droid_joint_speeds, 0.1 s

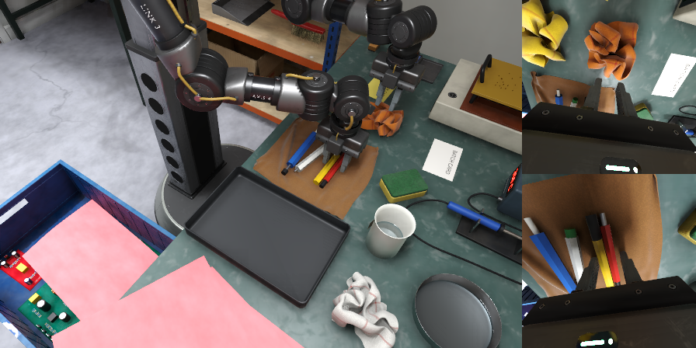R joints 14 -8 -29 75 3 -91 -63, 458 -40 24, 0 0 -100, 100 0 0, 39. L joints 15 -6 -11 90 -10 -107 -69, 495 141 109, 0 0 -100, 100 -1 0, 27. Torso joints 865. Base. Camera 637 -634 741, -35 51 -79, 83 56 0

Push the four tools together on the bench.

[0.04, -0.03, 0.02, -0.13, -0.01, 0.07, -0.01, 0.65, 0.01, 0.00, 0.00, -0.01, 0.00, 0.01, 0.00, 0.75, 0.000, 0.000, 0.000, 0.00]
